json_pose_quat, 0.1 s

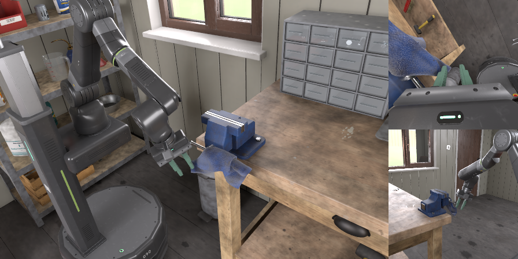R 42 -599 878, 31 -17 -94, -82 45 -35, 30. Camera -449 -1166 1506, 58 60 -55, 67 -74 -10
{"arm": {"position": [0.042, -0.599, 0.878], "rotation": [0.092, -0.500, 0.848, -0.153], "gripper": 0.030}}

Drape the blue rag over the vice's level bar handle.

{"arm": {"rotation": [0.091, -0.499, 0.848, -0.152]}}
